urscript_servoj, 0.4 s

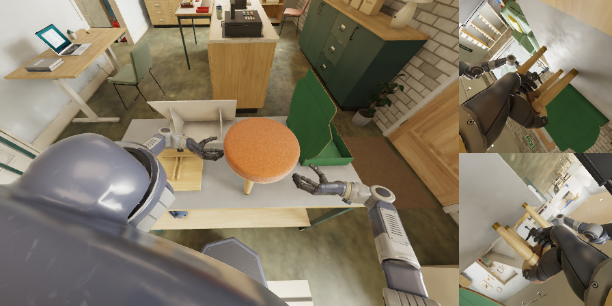R joints 39 41 -62 54 118 -88 159, 527 -56 145, 47 88 -3, -87 46 -21, 69, tips 16 4 124, 21 89 125, 4 89 125, -13 89 121, -28 91 109. L joints 91 51 -95 64 137 -88 151, 454 317 146, 82 -58 -3, 57 80 20, 69, tips 15 -5 124, 21 -89 125, 4 -89 125, -12 -89 121, -28 -90 109. Torso joints 652. Base. Head 32 54. Camera 117 40 704, 49 31 -82, 53 -85 -1
servoj([0.6801, 0.7137, -1.0896, 0.9461, 2.0582, -1.5421, 2.7806]) # right
rq_move(71) # right
set_thumb([0.016, 0.004, 0.124]) # right
set_index([0.021, 0.089, 0.125]) # right
set_middle([0.004, 0.089, 0.125]) # right
set_ring([-0.013, 0.089, 0.121]) # right
set_little([-0.028, 0.091, 0.109]) # right
servoj([1.5849, 0.8882, -1.6495, 1.1107, 2.3933, -1.5406, 2.6391]) # left
rq_move(71) # left
set_thumb([0.015, -0.005, 0.124]) # left
set_index([0.021, -0.089, 0.125]) # left
set_middle([0.004, -0.089, 0.125]) # left
set_ring([-0.012, -0.089, 0.121]) # left
set_little([-0.028, -0.090, 0.109]) # left
set_torso([0.652])
set_base([0.000, 0.000, 0.0000])
set_head([0.5569, 0.9407])

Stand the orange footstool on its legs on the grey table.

servoj([0.7658, 0.7238, -1.0790, 0.9251, 2.0407, -1.6456, 2.7595]) # right
set_index([0.021, 0.088, 0.125]) # right
set_middle([0.004, 0.088, 0.125]) # right
set_ring([-0.013, 0.089, 0.122]) # right
servoj([1.5403, 0.9530, -1.6223, 0.9286, 2.3968, -1.7861, 2.5413]) # left
rq_move(72) # left
set_thumb([0.016, -0.004, 0.124]) # left
set_index([0.021, -0.088, 0.125]) # left
set_middle([0.004, -0.088, 0.125]) # left
set_little([-0.027, -0.091, 0.109]) # left
set_base([0.000, 0.000, -0.0002])
set_head([0.5559, 0.9407])
